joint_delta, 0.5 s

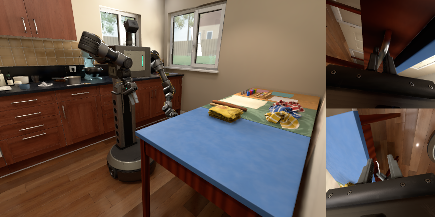R joints 105 35 -121 138 -66 -36 90, 462 -232 961, 47 6 -88, -87 -12 -47, 33. L joints 28 14 -77 61 35 3 -42, 621 45 757, 87 -48 -9, 11 0 99, 12. Torso joints 769. Base. Camera 1320 -783 1266, -68 65 -33, 69 73 2

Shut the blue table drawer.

L501502498505500495495540 B500500500
